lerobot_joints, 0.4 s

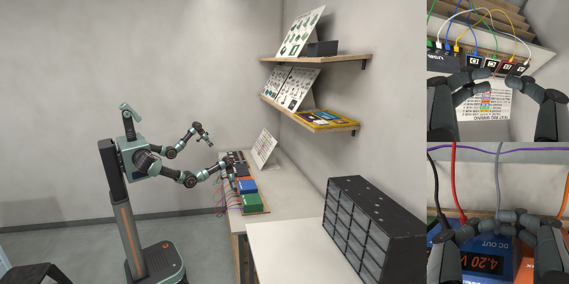R joints 46 1 57 -9 -98 -71, 656 -280 858, 8 -16 -98, 37 92 -12, 3, tips 0 -12 129, 12 8 131, -12 9 130. L joints 54 -7 76 -6 -101 -98, 721 183 1065, 49 -1 -87, 16 98 8, 19, tips 0 18 130, 12 -17 131, -12 -18 131. Torso joints 700. Base. Camera -106 -1497 1800, 42 83 -35, 87 -48 -8
{"right_j1.pos": 46.0, "right_j2.pos": 0.5, "right_j3.pos": 56.7, "right_j4.pos": -9.1, "right_j5.pos": -97.7, "right_j6.pos": -70.7, "right_grip.pos": 2, "right_thumb_x.pos": 0.0, "right_thumb_y.pos": -11.8, "right_thumb_z.pos": 129.2, "right_index_x.pos": 11.5, "right_index_y.pos": 8.0, "right_index_z.pos": 130.5, "right_middle_x.pos": -11.5, "right_middle_y.pos": 8.8, "right_middle_z.pos": 130.4, "left_j1.pos": 54.3, "left_j2.pos": -7.1, "left_j3.pos": 75.9, "left_j4.pos": -5.9, "left_j5.pos": -101.0, "left_j6.pos": -98.3, "left_grip.pos": 15, "left_thumb_x.pos": 0.0, "left_thumb_y.pos": 18.3, "left_thumb_z.pos": 129.7, "left_index_x.pos": 11.5, "left_index_y.pos": -17.4, "left_index_z.pos": 130.6, "left_middle_x.pos": -11.5, "left_middle_y.pos": -17.7, "left_middle_z.pos": 130.7, "t1.pos": 700.5, "forward.pos": 0.0, "left.pos": 0.0, "turn_left.pos": 0.0}

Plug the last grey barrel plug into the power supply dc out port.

{"right_j1.pos": 48.1, "right_j2.pos": 1.0, "right_j3.pos": 53.0, "right_j4.pos": -8.7, "right_j5.pos": -95.7, "right_j6.pos": -70.7, "right_grip.pos": 0, "right_thumb_x.pos": 0.0, "right_thumb_y.pos": -1.1, "right_thumb_z.pos": 122.7, "right_index_x.pos": 11.5, "right_index_y.pos": -1.0, "right_index_z.pos": 125.7, "right_middle_x.pos": -11.5, "right_middle_y.pos": -0.6, "right_middle_z.pos": 125.4, "left_j1.pos": 54.5, "left_j2.pos": -7.2, "left_j3.pos": 75.3, "left_j4.pos": -6.0, "left_j5.pos": -100.7, "left_j6.pos": -98.3, "left_grip.pos": 15, "left_thumb_x.pos": 0.0, "left_thumb_y.pos": 19.1, "left_thumb_z.pos": 130.4, "left_index_x.pos": 11.5, "left_index_y.pos": -17.3, "left_index_z.pos": 130.7, "left_middle_x.pos": -11.5, "left_middle_y.pos": -17.7, "left_middle_z.pos": 130.8, "t1.pos": 700.5, "forward.pos": 0.2, "left.pos": 0.0, "turn_left.pos": 0.0}
